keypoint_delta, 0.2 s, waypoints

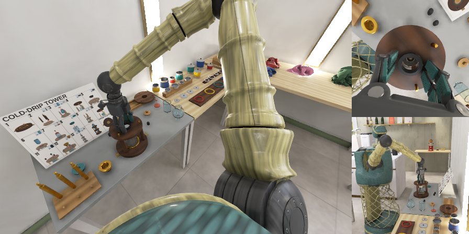R -257 493 476, 0 100 0, 23 0 97, 67. Camera 670, 0 68 73, 100 0 0

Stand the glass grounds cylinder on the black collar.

R500497500500500501500501501
